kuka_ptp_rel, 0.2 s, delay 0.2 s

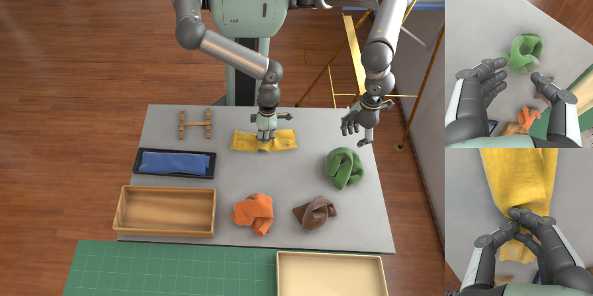R joints 105 -4 -112 82 -69 14 168, 529 73 805, 6 0 -100, 99 14 6, 0, tips 0 -7 144, 23 -7 143, 0 10 148, -23 -4 143. L joints 125 40 -126 77 -79 25 -37, 625 365 955, 9 1 -100, 93 34 9, 39, tips 0 29 145, 23 -28 147, 0 -28 146, -23 -28 147. Torso joints 608. Base. Camera 1269 -16 1870, -54 -6 -84, -5 100 -4

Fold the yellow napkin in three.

R: PTP_REL {A1 -0.11, A2 -0.12, A3 -0.06, A4 -0.42, A5 -0.07, A6 0.41, A7 -0.30}
R: GRIP(2.8)
R: SET_thumb({thumb_x 0.0, thumb_y -1.5, thumb_z 0.0})
R: SET_index({index_x 0.0, index_y 1.3, index_z 0.3})
R: SET_middle({middle_x 0.0, middle_y 1.1, middle_z -0.4})
R: SET_ring({ring_x 0.0, ring_y 1.0, ring_z 0.6})
L: GRIP(38.8)
